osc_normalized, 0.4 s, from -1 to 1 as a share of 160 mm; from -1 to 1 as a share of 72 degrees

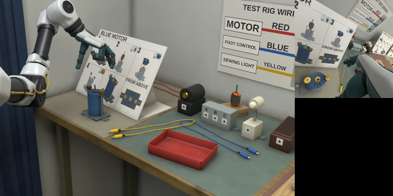R 607 -310 1078, 0 0 -100, 30 -95 0, 96, tips 15 -12 123, 24 105 124, 6 106 125, -10 40 66, -21 39 60. Base. Camera -661 -599 1477, 92 7 -38, 9 -100 2

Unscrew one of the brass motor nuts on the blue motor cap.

[0.016, -0.011, -0.055, 0.001, 0.001, -0.052, -0.63, 0.001, 0.078, 0.007, 0.005, -0.100, 0.006, 0.001, -0.080, 0.000, 0.000, 0.000, 0.000, 0.000, 0.000, 0.000, 0.000, 0.000, 0.000]
